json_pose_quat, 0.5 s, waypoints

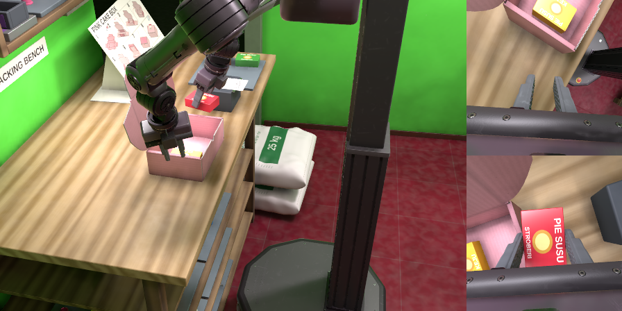R 383 -65 944, 39 -12 -91, -28 -96 0, 56. L 355 272 977, 0 -34 -94, -91 -40 15, 27. Base. Camera -37 1271 1710, 19 -80 -57, -97 -22 -2
{"right": {"position": [0.383, -0.065, 0.944], "rotation": [0.030, 0.968, -0.136, 0.207], "gripper": 0.056}, "left": {"position": [0.355, 0.272, 0.977], "rotation": [0.147, 0.830, -0.530, 0.093], "gripper": 0.027}, "base": [0.000, 0.000, 0.000]}

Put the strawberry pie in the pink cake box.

{"right": {"position": [0.384, 0.038, 0.945], "rotation": [0.001, 0.978, -0.009, 0.208], "gripper": 0.054}, "left": {"position": [0.355, 0.271, 0.977]}}
